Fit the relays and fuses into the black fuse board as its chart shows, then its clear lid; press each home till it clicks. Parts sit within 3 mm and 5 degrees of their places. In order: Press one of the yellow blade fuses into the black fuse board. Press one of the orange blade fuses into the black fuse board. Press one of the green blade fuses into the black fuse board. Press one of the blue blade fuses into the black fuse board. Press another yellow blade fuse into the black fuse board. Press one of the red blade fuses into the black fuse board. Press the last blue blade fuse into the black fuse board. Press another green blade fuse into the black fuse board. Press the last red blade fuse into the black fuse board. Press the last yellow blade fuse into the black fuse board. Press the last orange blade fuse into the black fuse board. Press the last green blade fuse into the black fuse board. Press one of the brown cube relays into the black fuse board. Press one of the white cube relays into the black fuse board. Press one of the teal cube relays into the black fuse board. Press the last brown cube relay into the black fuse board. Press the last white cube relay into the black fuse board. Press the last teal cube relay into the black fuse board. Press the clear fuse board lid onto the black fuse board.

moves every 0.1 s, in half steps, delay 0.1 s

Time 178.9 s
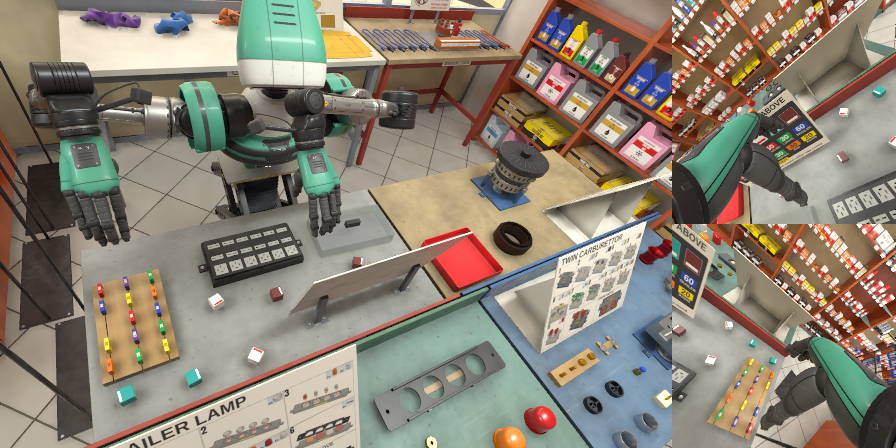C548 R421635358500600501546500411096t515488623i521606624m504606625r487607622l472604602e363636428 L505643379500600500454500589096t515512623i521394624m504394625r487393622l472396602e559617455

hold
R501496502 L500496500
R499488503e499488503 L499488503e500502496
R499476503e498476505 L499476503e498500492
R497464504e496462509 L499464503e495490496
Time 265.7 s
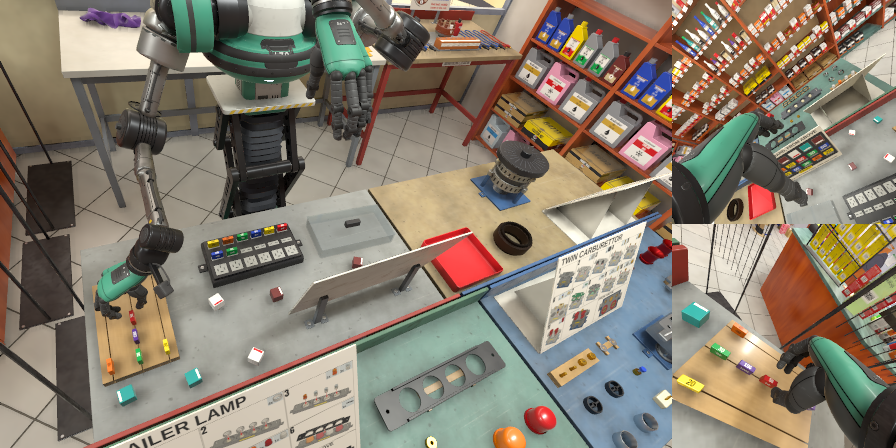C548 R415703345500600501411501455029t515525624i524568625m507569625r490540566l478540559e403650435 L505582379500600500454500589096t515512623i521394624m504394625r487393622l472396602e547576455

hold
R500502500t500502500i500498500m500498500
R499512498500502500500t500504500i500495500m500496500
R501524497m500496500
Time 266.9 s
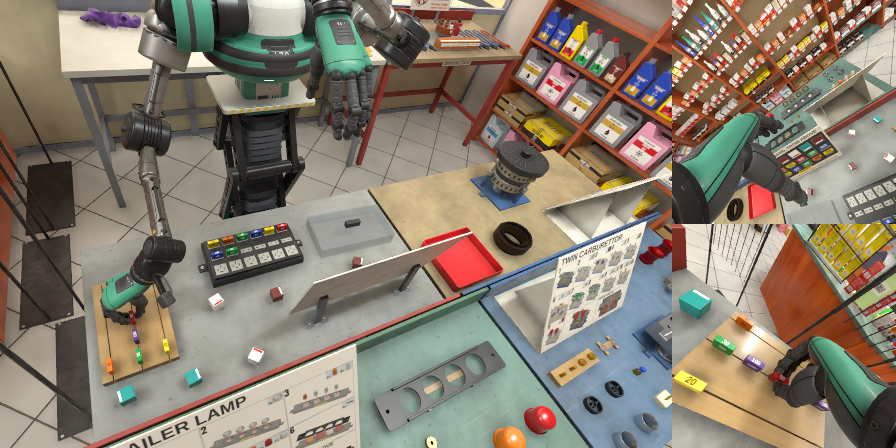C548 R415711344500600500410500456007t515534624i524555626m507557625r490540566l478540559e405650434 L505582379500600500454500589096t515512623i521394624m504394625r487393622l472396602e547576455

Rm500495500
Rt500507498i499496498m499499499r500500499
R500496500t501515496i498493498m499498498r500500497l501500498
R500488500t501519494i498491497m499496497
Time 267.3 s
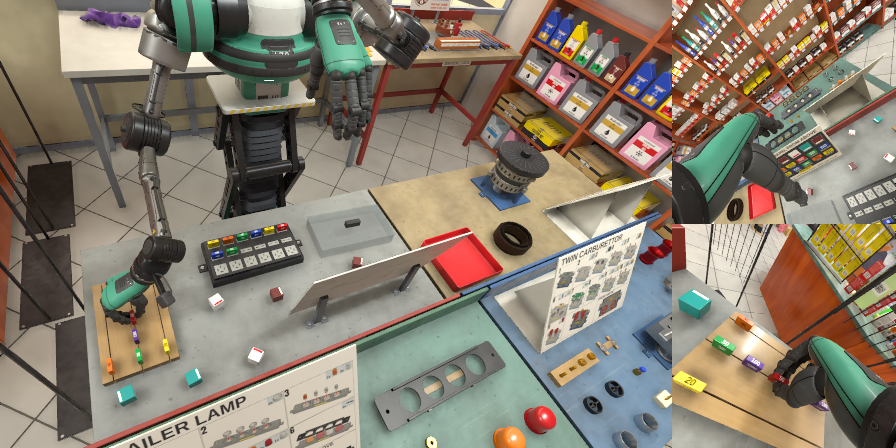C548 R415711344500600500410500456006t515534624i524554625m506555625r490540566l478540559e405650434 L505582379500600500454500589096t515512623i521394624m504394625r487393622l472396602e547576455

R500464500t502516495m500494497r500500497l501500497
R504440503500498500500i498490496m500493496r500500497
R520420521500486500500r500500497l500500498
R542420541500468500500r500500497l500500498
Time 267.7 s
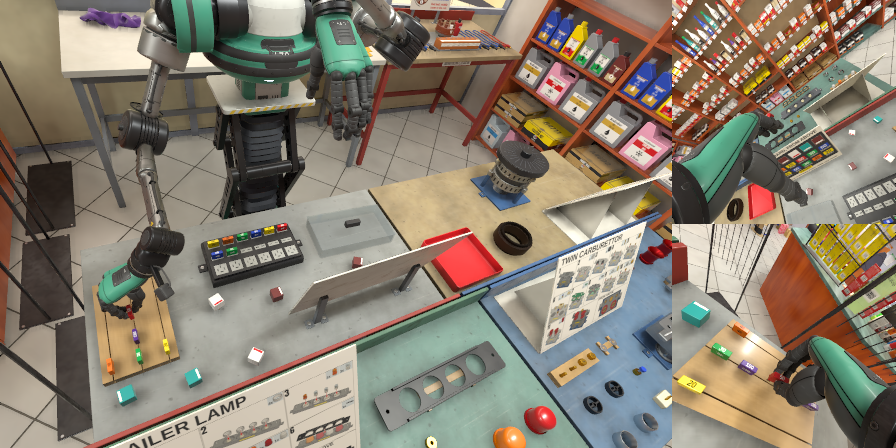C548 R416702345500600500411500455004t515536624i524554626m506555625r490540562l479540556e404650435 L505582379500600500454500589096t515512623i521394624m504394625r487393622l472396602e547576455

R566446564500446500500e448504546
R582478581503430501500r500501497l500501498e441502554
R591498590503424501500e442498556
R594502591502422499500r500501498l500501498e445494550
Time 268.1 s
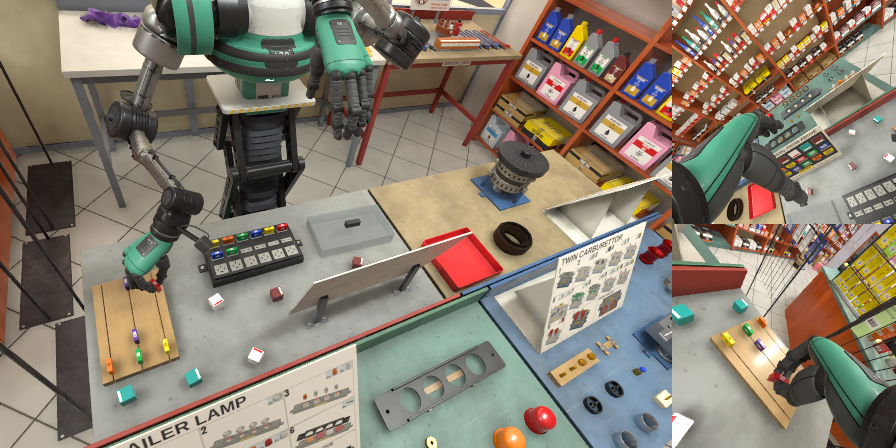C548 R429692359499600500436500423004t515535624i524554626m506555625r490540558l478540553e394651444 L505582380500600500454500589096t515512623i521394624m504394625r487393622l472396602e547576455

R594500591502420499500e448486539
R594502591502420499500e452482528
R594502591501420497500m499494497r500501499l500501499e459480517
R594502591501422497500e467480506
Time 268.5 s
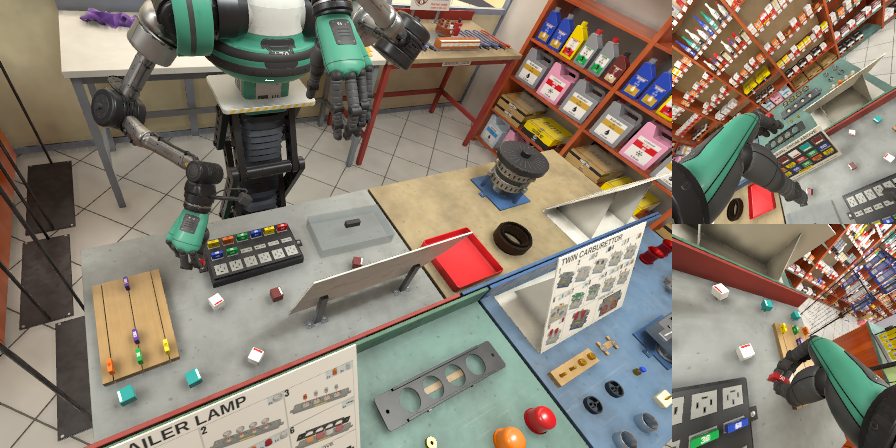C548 R449692377499600500486500401004t515535624i524554626m506555625r490541557l478541552e383648452 L505582379500600500454500589096t515512623i521394624m504394625r487393622l472396602e547576455

R591502590502424499500
R586506585502430499500r499501499
R572520571504448498500
R553534553501470497500
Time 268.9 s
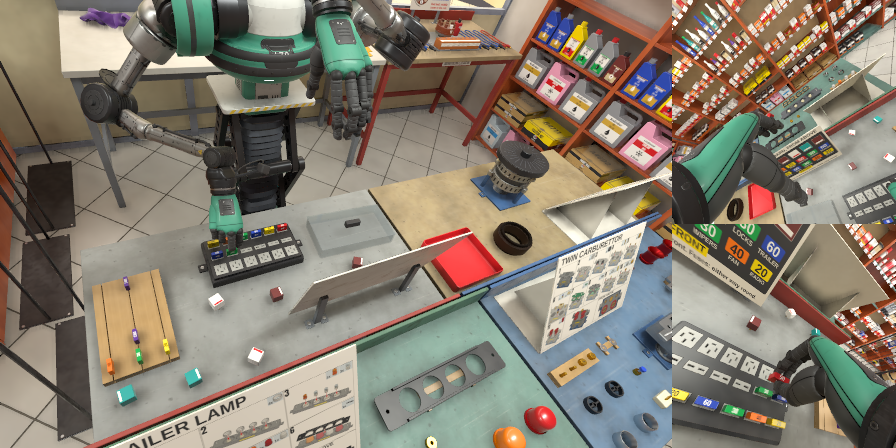C548 R468694396499600500539500408004t515535624i524554626m506555625r490542556l478542551e379646452 L505582380500600500454500589096t515512623i521394624m504394625r487393622l472396602e547576455

R529540530501486497500
R511536512
R501522502
hold
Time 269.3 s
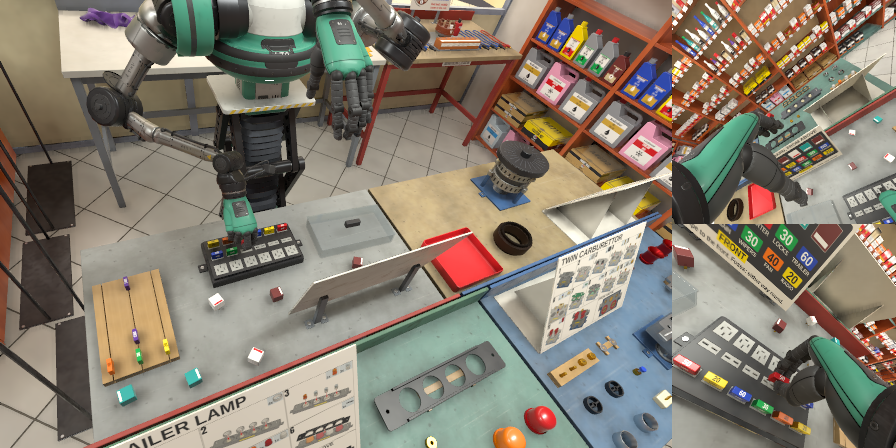C548 R472701400500600500545500411004t515535624i524554626m506555625r490542556l478542551e381647453 L505582380500600500454500589096t515512623i521394624m504394625r487393622l472396602e547576455

hold
hold
R498500501501510497500
R497504499499518494500
R497506499
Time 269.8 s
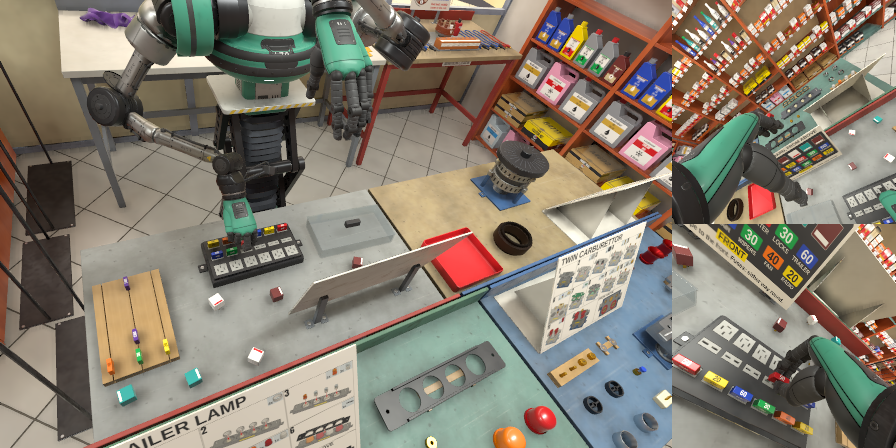C548 R472701400501600500542500409004t515535624i524554626m506555625r490542556l478542551e381648454 L505582379500600500454500589096t515512623i521394624m504394625r487393622l472396602e547576455

R497508499
R500512500
R501514502
R500510500500502500500
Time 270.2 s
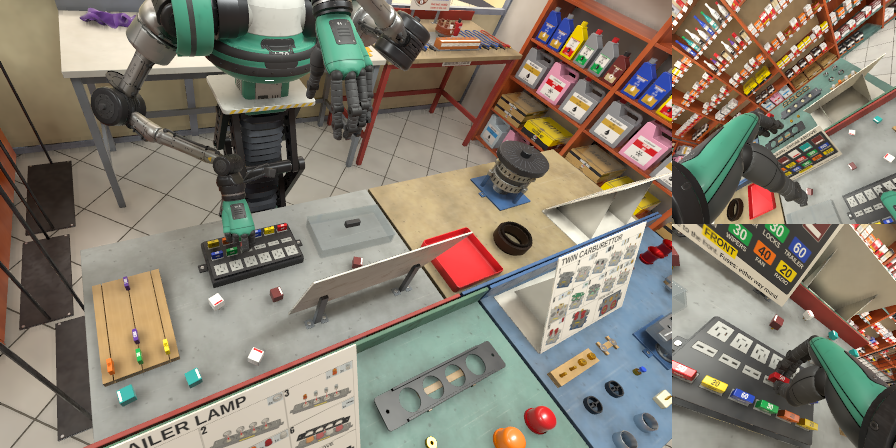C548 R471703400503600500537499407004t515535624i524554626m506555625r490542556l478542551e382649457 L505582380500600500454500589096t515512623i521394624m504394625r487393622l472396602e547576455

hold
hold
hold
R501506502t503519493i497488496m500492497r500501500
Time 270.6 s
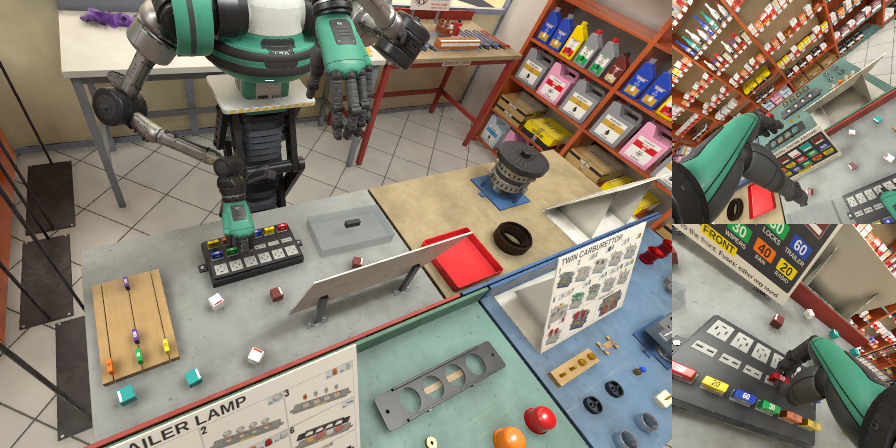C548 R471704400503600499536498407004t515535624i524554626m506555625r490542556l478542551e382649457 L505582380500600500454500589096t515512623i521394624m504394625r487393622l472396602e547576455

R501510502t504530486i496483492m499487493r500501501
R500516500t505534483i495481491m499485492
R498522501t505535483i495480491m499484492
R499522503i493481491r500500499
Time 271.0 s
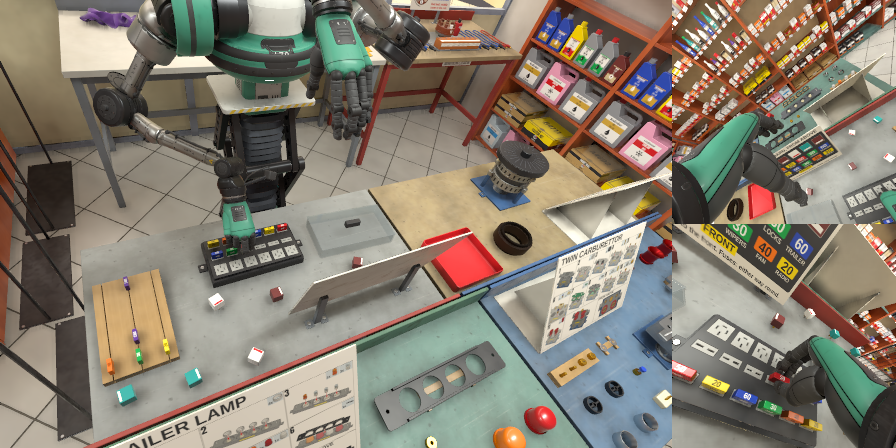C548 R472705399503600499536498407003t515536624i525553626m505555624r490543557l478542551e383649457 L505582380500600500454500589096t515512623i521394624m504394625r487393622l472396602e547576455

R500524504t505535482m498486492
R499524503
hold
Ri493483491m500485491
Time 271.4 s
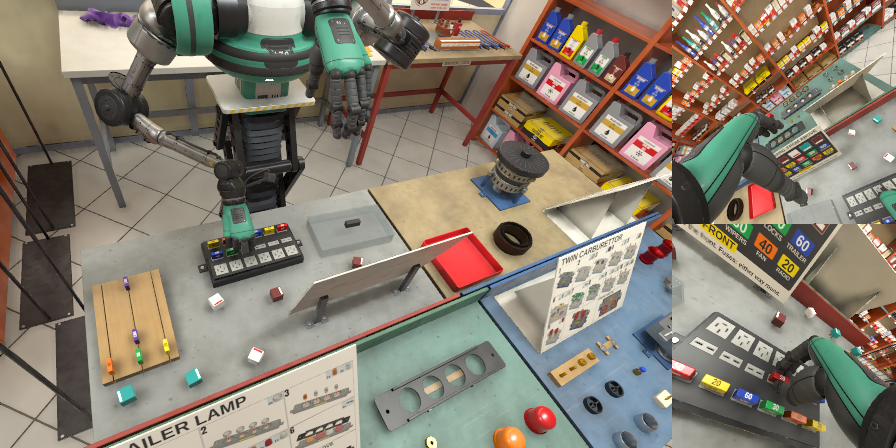C548 R472706399504600499536498407002t515536624i526552626m505554624r490543556l478542551e383650458 L505582380500600500454500589096t515512623i521394624m504394625r487393622l472396602e547576455

R499516503
Rt504528488i495487494m500488494
R500508504t501510497i497496499m499495498
R500502504t499500500i499500500m498500500
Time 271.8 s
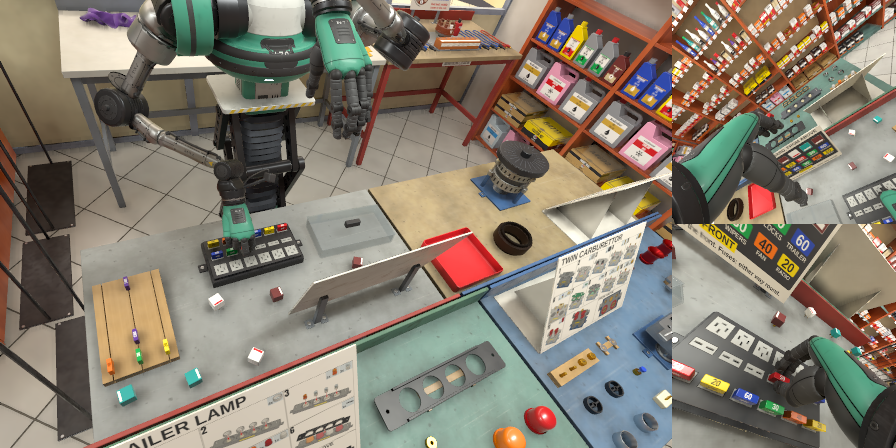C548 R471707399503600499536498407002t515535624i527552625m507554624r490543556l478542551e383650458 L505582380500600500454500589096t515512623i521394624m504394625r487393622l472396602e547576455

R501500502t499499500i499501500m499501500
R499496503t500498500i500501500m499501500
R498488505500500504500t500498500i500502500m499502500
R497478504501500506500t501495500i500507500m499506500r500499501l500499501e500496487
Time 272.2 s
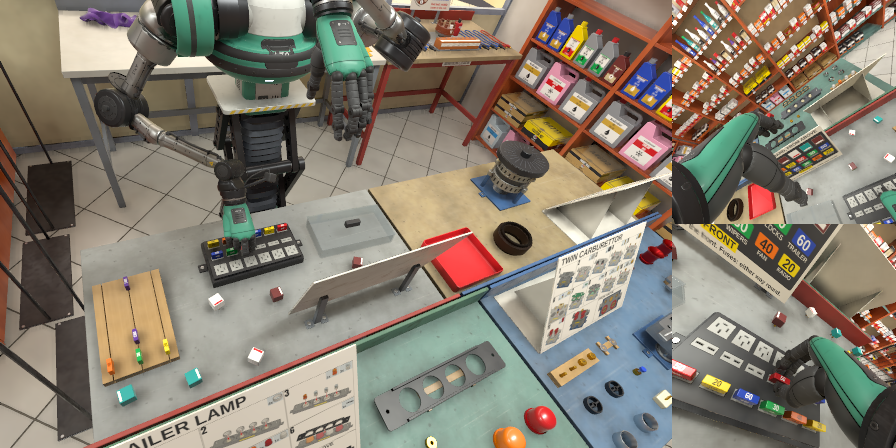C548 R472706399503600500536499407007t514533624i526555626m505556625r490543556l478542551e383650458 L506582379500600500454500589096t515512623i521394624m504394625r487393622l472396602e547576455

R494460489500502504500t501491500i499515499m500513499r500499502l500500503
R485450467501510502500t501493500i499515498m502513499r500498506l500499504
R470460432500532500500i498508499m502506500r500499504l501497504
R455482404500556500500t500499500i498501500l501498505
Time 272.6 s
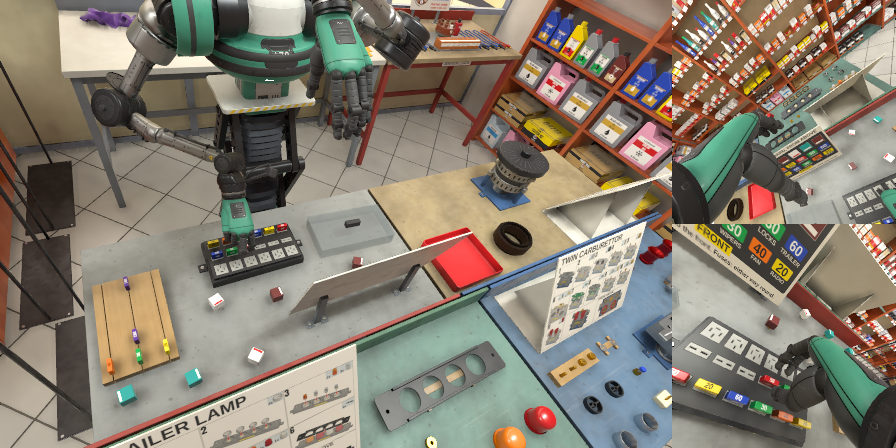C548 R470699397500600500534500406028t515525624i526568625m505569624r490541559l478541554e382649455 L505582380500600500454500589096t515512623i521394624m504394625r487393622l472396602e547576455

R449496387500572500500m501498501r500498503
R447500383500578500500r500498503
R447498383499580503500i500499500r500499503l501500502e577518457
R447498383499580503500
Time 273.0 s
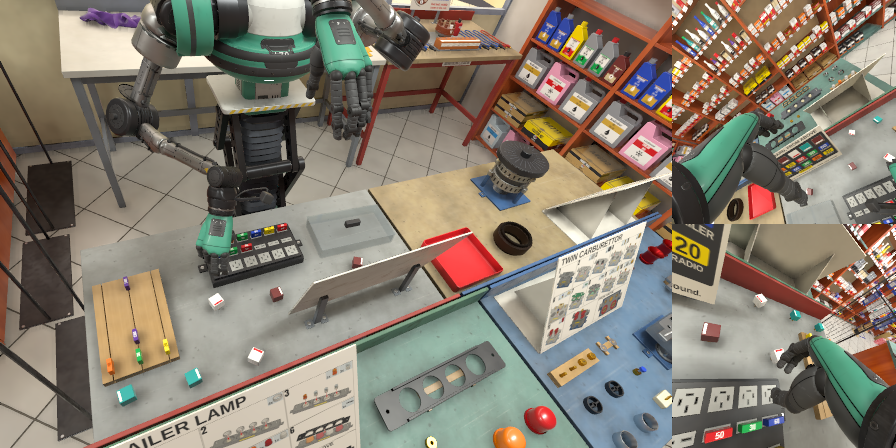C548 R460697376501600501488501401030t515524624i524569625m506569625r490539563l478539558e393653451 L505582379500600500454500589096t515512623i521394624m504394625r487393622l472396602e547576455

R447498383498580501500r500501501
R447500383498580501500r500501501
R448500385499578503500
R451500390499572503500
